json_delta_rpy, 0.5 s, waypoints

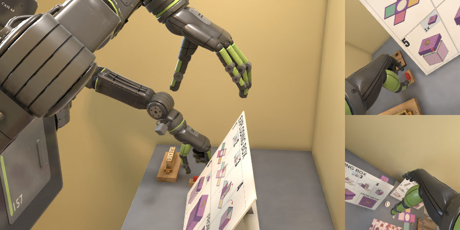R 418 81 1259, 0 0 -100, 100 0 0, 96, tips 15 -12 123, 21 106 124, 4 106 125, -13 107 122, -28 104 102. L 341 506 853, 0 1 -100, -100 -3 0, 20, tips 15 -22 124, 15 -72 126, 6 -43 74, -10 -40 66, -22 -39 59. Base. Camera 494 -648 1504, -17 91 -38, 98 18 -2

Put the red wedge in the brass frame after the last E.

{"right": {"position": {"x": 0.1, "y": 0.2, "z": 0.0}}, "left": {"position": {"x": -0.1, "y": -0.2, "z": -16.1}, "rotation": {"roll": 0.4, "pitch": 0.6, "yaw": 0.5}, "grip": 0.16, "thumb": {"thumb_x": 0.0, "thumb_y": -4.0, "thumb_z": 1.0}, "index": {"index_x": 0.0, "index_y": 6.0, "index_z": 0.0}, "middle": {"middle_x": -0.1, "middle_y": -0.7, "middle_z": -0.5}, "ring": {"ring_x": 0.0, "ring_y": -0.1, "ring_z": 0.2}, "little": {"little_x": 0.2, "little_y": 0.0, "little_z": 0.0}}}
